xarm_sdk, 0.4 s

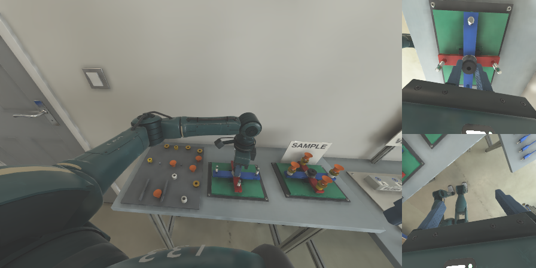R 331 -280 258, 0 0 -100, 0 -100 0, 110. L 475 47 71, 0 0 -100, 99 17 -1, 29. Base. Camera 108 36 503, 72 33 -61, 42 -91 0
right.set_servo_cartesian([330.9, -279.5, 257.9, -180.0, 0.0, -0.1])
right.set_gripper_position(850)
left.set_servo_cartesian([474.7, 46.7, 70.7, -179.7, 0.1, 99.6])
left.set_gripper_position(223)
base.move(0.0, 0.0, 0.0)

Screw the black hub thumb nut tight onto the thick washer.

left.set_servo_cartesian([474.3, 47.3, 67.1, -179.7, 0.1, 99.6])
left.set_gripper_position(2)
base.move(-0.2, -0.1, 0.0)
